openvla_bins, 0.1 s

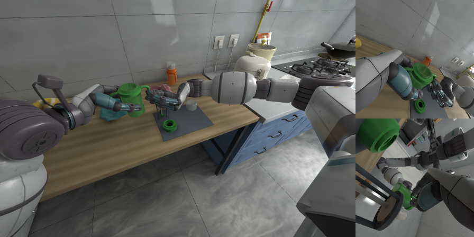R -99 -85 436, -92 -11 -38, 22 66 -72, 3, tips 21 44 153, 29 67 154, 6 68 154. L -164 -63 421, 75 1 66, 53 59 -61, 60, tips 22 -13 153, 30 -94 154, 6 -94 155. Base. Camera 428, 0 -72 -69

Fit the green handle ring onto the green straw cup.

128 129 129 128 128 128 0 128 128 128 128 128 128 128 128 128 128 128 128 128 128 128 98 128 128 128 128 128 128 128 128 128 128 128 128
